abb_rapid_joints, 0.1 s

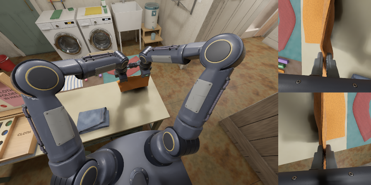R joints 7 28 21 99 -44 49 -55, 529 -188 1023, 29 0 -96, 96 0 29, 5. L joints -24 47 17 82 -46 59 -30, 528 -43 1023, 28 0 -96, -96 0 -28, 7. Torso joints 554. Base. Head -16 56. Camera 42 -21 1556, 54 -16 -83, -28 -96 0
T_ROB_R: MoveAbsJ [7.4,28.2,20.9,98.7,-44.1,49.0,-54.7], vmax, fine, tool0;
T_ROB_R: g_MoveTo 4.5;
T_ROB_L: MoveAbsJ [-23.9,47.1,16.7,82.3,-45.8,59.0,-30.5], vmax, fine, tool0;
T_ROB_L: g_MoveTo 6.8;
Set_torso [553.9];
Set_base [0.0,0.0,0.0];
Set_head [-16.2,55.6];

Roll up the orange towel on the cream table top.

T_ROB_R: MoveAbsJ [7.4,27.4,19.5,104.8,-45.9,45.3,-51.6], vmax, fine, tool0;
T_ROB_R: g_MoveTo 0.0;
T_ROB_L: MoveAbsJ [-24.3,46.6,16.1,88.4,-46.5,55.2,-26.5], vmax, fine, tool0;
T_ROB_L: g_MoveTo 6.5;
Set_base [0.0,0.2,0.0];
